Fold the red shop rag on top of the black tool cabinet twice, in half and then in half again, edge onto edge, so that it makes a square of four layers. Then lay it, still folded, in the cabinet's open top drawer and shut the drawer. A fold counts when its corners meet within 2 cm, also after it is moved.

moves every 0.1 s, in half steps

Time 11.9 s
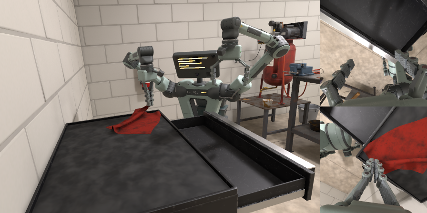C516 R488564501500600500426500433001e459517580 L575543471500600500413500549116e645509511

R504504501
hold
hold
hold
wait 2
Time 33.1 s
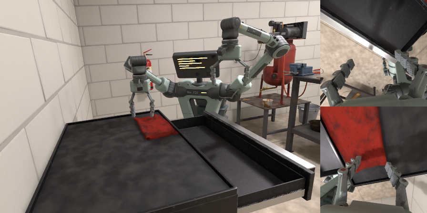C516 R479571486499600500402499518076e462521568 L575543471500600500413500549116e645509511

R538452452497538490475
R552468429496554488500
R561478417493566485463
R567482413488570485500
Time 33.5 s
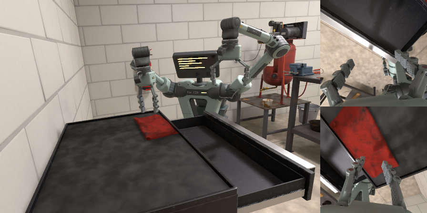C516 R490563472507600496416509554047e474521557 L575543471500600500413500549116e645509511

R567482411486572486472
R565482411485570488500
R562482414484568490484
R550486429485556495500
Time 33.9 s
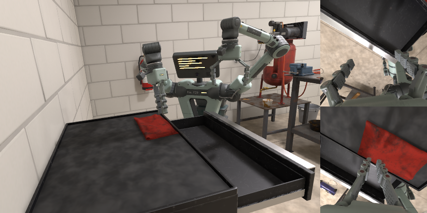C516 R504559453510598481456522587014e490524546 L575543471500600500413500549116e645509511

R535490449489540496500
R518494472492522497500
R506498489
hold
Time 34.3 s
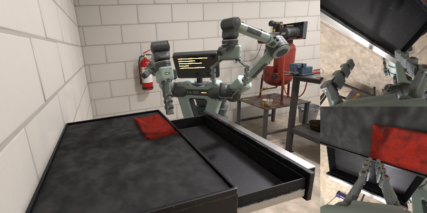C516 R509557446508596474474527593012e497525542 L575543471500600500413500549116e645509511

hold
R494518498504476512500
R488536498508452524500
R485550495508438532500
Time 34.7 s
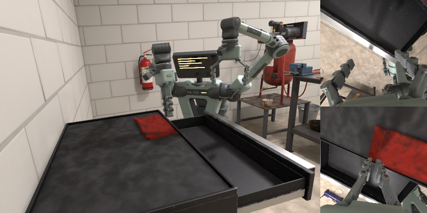C516 R508561446503597478455521587012e499528540 L575543471500600500413500549116e645509511

R483552494505436534500
R489550496507454522500
R494542498509476510500
R499530497508490503500
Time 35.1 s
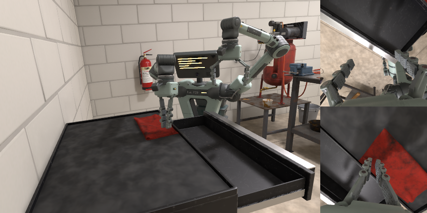C516 R505572444494598483425507566012e500532537 L575543471500600500413500549116e645509511

R501520498504498499507
hold
R503502497502502501514
R506502494
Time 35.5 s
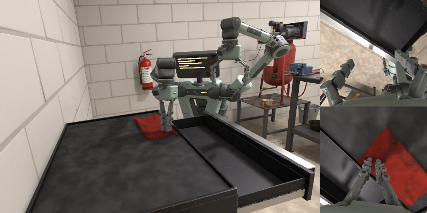C516 R505574444494599485425505566012e502535535 L575543471500600500413500549116e645509511

R509500493499500502521
R506502494499500502500
R504504495502500501510
R501510498504502501500e539520484
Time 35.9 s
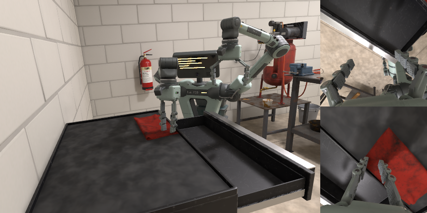C516 R507574443493599486425504566038e507538533 L575543471500600500413500549116e645509511

R501508496e543518487
R509502493499498502500e530516492
Re512508496
R501494498497500501500
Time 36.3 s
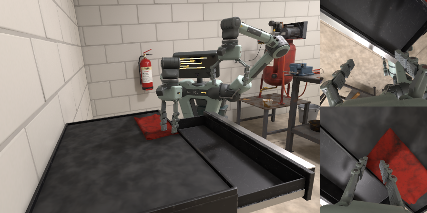C516 R508574442491599486425502566039e514541532 L575543471500600500413500549116e645509511

R501476498493502502500
R501456504489504502500
R498440518489510500500e469422546
R495434539495520496497e462436542
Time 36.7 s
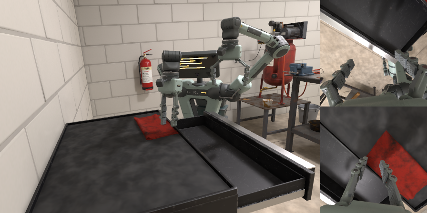C516 R508566444489597481427505568040e510527538 L575543471500600500413500549116e645509511

R489438562508536490500e469462529
R487442578517546487495e474482519
R486444582520550484500e473486516
R486452576519546483500e477484517
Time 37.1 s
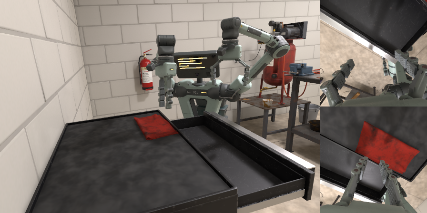C516 R505552460493599492453504588035e503520544 L575543471500600500413500549116e645509511

R490464560515534486500e481486517
R495478539510522491500
R498490516506510496500
hold
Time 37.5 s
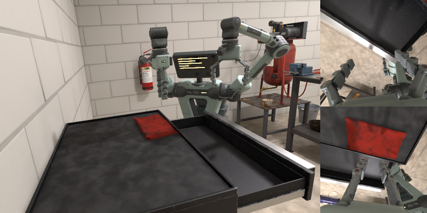C516 R504546469500600499470501595035e499517547 L575543471500600500413500549116e645509511

hold
hold
hold
R491520497
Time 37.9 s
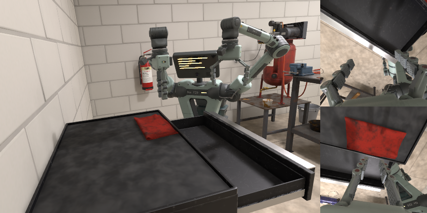C516 R504547468500600500470500595035e500518547 L575543471500600500413500549116e645509511

R480540491500500500505
R469556487
R465564484500498500508
R465568484
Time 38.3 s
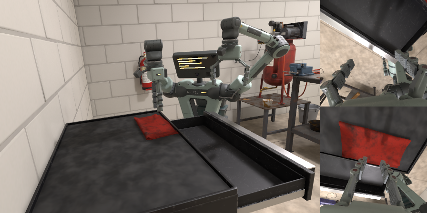C516 R497560465500600500469500595043e493520547 L575543471500600500413500549116e645509511

R467568486
R472560488
R482550491
R492538497
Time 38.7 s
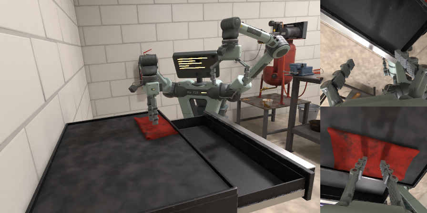C516 R492573463500600500469500595043e487524547 L575543471500600500413500549116e645509511

R498528499
R500514500
hold
hold
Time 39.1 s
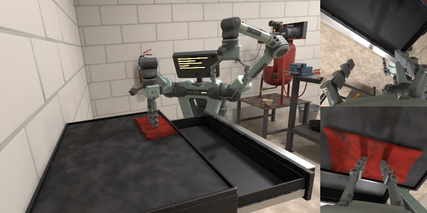C516 R492575463500600500469500595043e485524547 L575543471500600500413500549116e645509511

R500506500500500500490
R500506500500500500490
R500506500500500500490
hold
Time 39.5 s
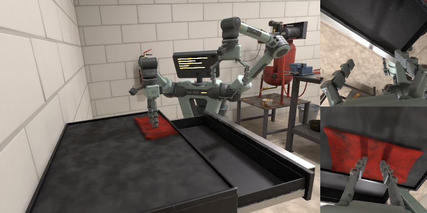C516 R492575463500600500469500595039e485524548 L575543471500600500413500549116e645509511

hold
R501506498501500498490
R501506498501500498490
R501506498500500500490
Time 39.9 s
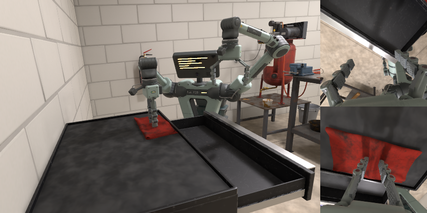C516 R492575463500600500469500595033e485524547 L575543471500600500413500549116e645509511

R501506498500500500490
hold
R501506498502498501490
R500506500502498501490
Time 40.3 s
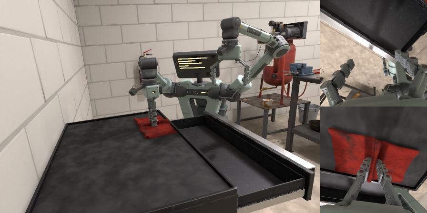C516 R492575463500600500469500595017e485524547 L575543471500600500413500549116e645509511

R502506501500500500490
R500504500500500500493
R500504500500500500495
hold
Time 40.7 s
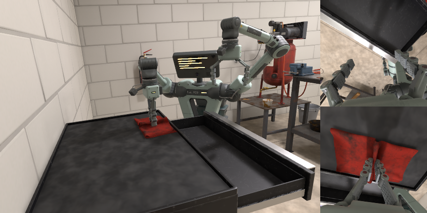C516 R492575463500600500469500595008e485524547 L575543471500600500413500549116e645509511

hold
hold
R501490498498500499500
R501474498496500499500
R500462500494500498500
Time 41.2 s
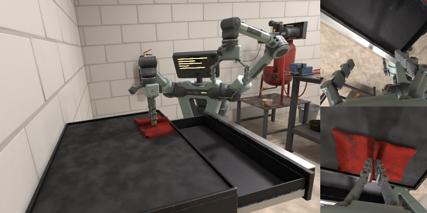C516 R492572463501600498469502595008e485523548 L575543471500600500413500549116e645509511

R501456503494500498500
R499450502492500497500
R499444502492500497500
R499440502492500497500
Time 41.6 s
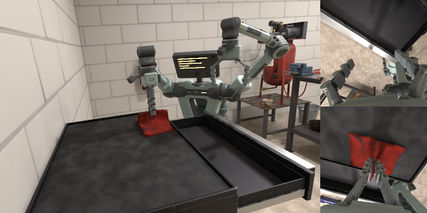C516 R491561463502600493469507595008e486520550 L575543471500600500413500549116e645509511

R500440500492500497500
R500440500491500497500
R500442500492500497500
R499448502492500497500
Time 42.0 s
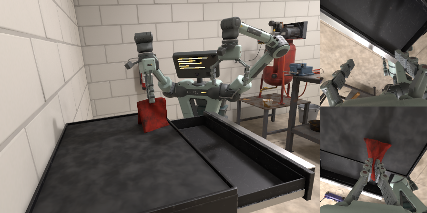C516 R491548464505599487469514594008e488518551 L575543471500600500413500549116e645509511

R502458501494500498500
R499474502
R500494500
hold
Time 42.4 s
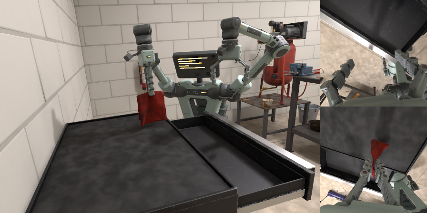C516 R491542464506599484469517594008e490517551 L575543471500600500413500549116e645509511

hold
hold
hold
hold
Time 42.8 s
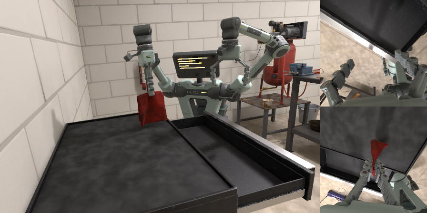C516 R491542464506599484469517594008e490517551 L575543471500600500413500549116e645509511

hold
hold
hold
hold
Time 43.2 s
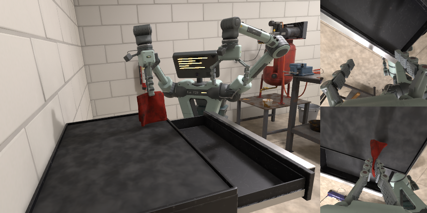C516 R491542464506599484469517594008e490517551 L575543471500600500413500549116e645509511

hold
hold
hold
hold
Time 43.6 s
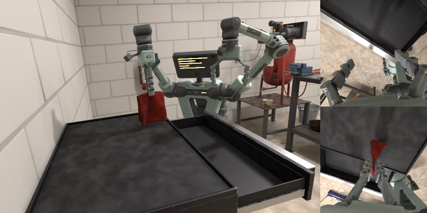C516 R491542464506599484469517594008e490517551 L575543471500600500413500549116e645509511

hold
hold
hold
hold
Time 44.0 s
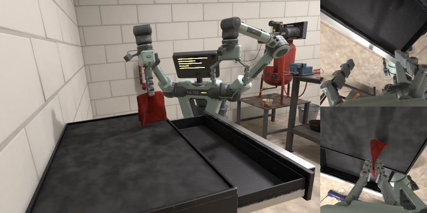C516 R491542464506599484469517594008e490517551 L575543471500600500413500549116e645509511

hold
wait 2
R493502478488500498500
R486504457477500494500e481496512
R481506447471500492500e472498513
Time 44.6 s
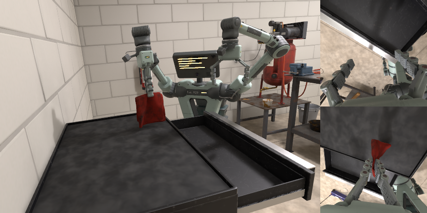C516 R490543459508597476470525592008e488517552 L575543471500600500413500549116e645509511

R479508446470500494500
R485522465479500495500
R490532492489500494500
R493528514
